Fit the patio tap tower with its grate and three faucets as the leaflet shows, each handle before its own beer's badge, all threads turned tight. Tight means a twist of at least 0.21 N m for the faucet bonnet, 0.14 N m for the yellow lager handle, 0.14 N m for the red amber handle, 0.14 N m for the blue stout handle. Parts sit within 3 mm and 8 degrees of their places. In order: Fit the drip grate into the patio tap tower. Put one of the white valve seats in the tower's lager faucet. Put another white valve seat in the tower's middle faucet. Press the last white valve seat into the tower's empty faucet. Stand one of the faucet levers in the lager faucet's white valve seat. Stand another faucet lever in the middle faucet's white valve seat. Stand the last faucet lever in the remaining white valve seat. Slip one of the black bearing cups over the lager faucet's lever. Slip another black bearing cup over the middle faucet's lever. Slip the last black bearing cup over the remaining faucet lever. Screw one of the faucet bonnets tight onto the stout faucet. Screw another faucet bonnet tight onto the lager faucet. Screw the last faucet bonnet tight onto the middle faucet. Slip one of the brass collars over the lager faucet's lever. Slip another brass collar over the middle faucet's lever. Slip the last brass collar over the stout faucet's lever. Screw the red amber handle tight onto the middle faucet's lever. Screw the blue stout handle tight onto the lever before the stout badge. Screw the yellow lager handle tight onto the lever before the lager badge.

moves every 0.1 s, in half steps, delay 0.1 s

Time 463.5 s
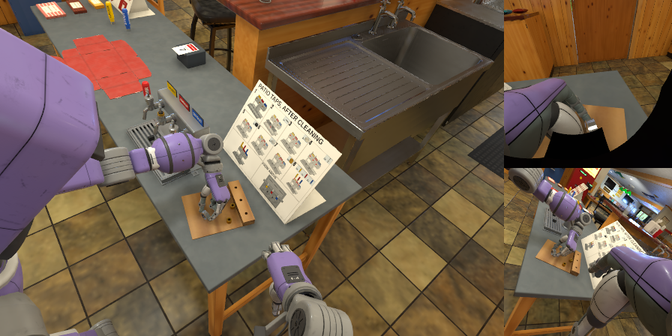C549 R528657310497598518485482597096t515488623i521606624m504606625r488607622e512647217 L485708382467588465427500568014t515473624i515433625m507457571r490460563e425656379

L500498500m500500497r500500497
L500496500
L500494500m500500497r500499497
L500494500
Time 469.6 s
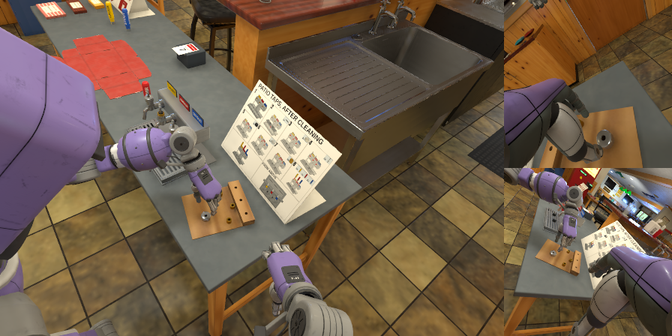C549 R528657310497598518485482597096t515488623i521606624m504606625r488607622e512647217 L484696381500600500427500568032t515485624i515421625m506456574r490460566e399663385

hold
hold
Lt500503501i501496501m500501504
Lt500511501i504488501m499495522
Lt500520500i506480500m499472543
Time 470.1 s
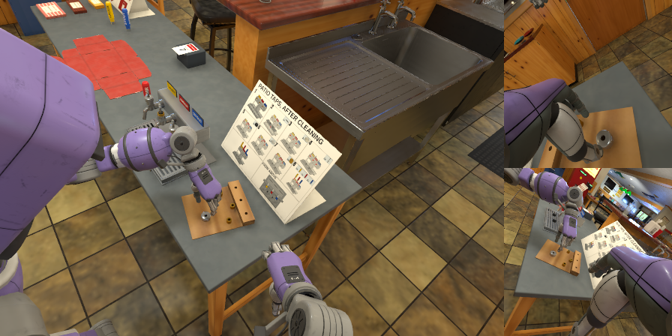C549 R528657310497598518485482597096t515488623i521606624m504606625r488607622e512647217 L484696381500600500427500568033t514486625i515420625m506456575r490460566e399663385

Lt501522498i506480498m500448543
Lt501516498i505489499m501446526
Li503493499m501464507
Lt500503499m501484500
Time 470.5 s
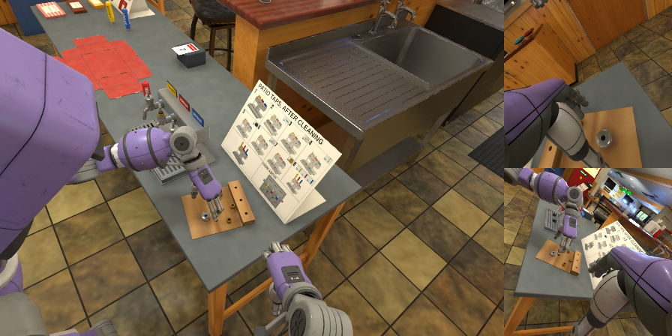C549 R528657310497598518485482597096t515488623i521606624m504606625r488607622e512647217 L484696381500600500427500568091t515509624i522397625m505410625r490460566e399663385

hold
hold
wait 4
Lt500489502i501505501m500506500
Lt500483502i501511501m500511500
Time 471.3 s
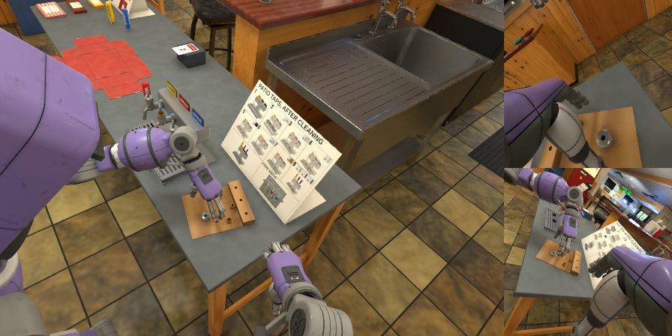C549 R528657310497598518485482597096t515488623i521606624m504606625r488607622e512647217 L484696381500600500426500568096t515512623i523396625m506394625r490460566e399663385

Lt500484501i500510500m500512500
Lt500489500m500512500
Lt500490500i500507499m500512500
Li500510500m500512500
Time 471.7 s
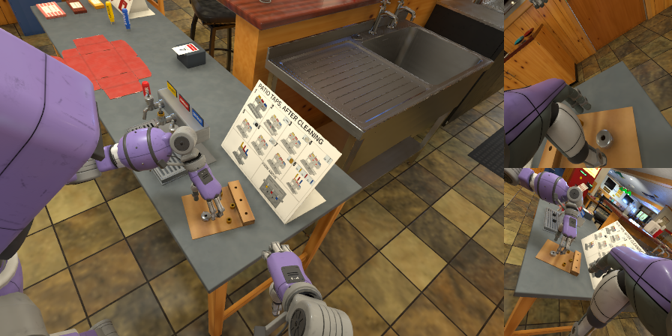C549 R528657310497598518485482597096t515488623i521606624m504606625r488607622e512647217 L484696381500600500426500568074t515496625i524408626m506406625r490460566e399663385

Lt500494500i500511500m500510500
Li500504500m500505500
Lt500497500i500504500m500503500
Lt500499500i500502500
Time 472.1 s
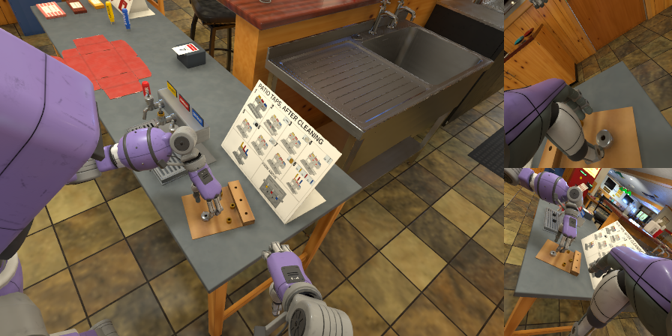C549 R528657310497598518485482597096t515488623i521606624m504606625r488607622e512647217 L484696381500600500426500568052t515487625i523419626m506420625r490460566e399663385

L500504500
L500520500500502500500t500496500i500502500m500503500
L500538500500504500500t500499500i500501500m500501500
L500550500500504500500m500499500
L500552500500504500500
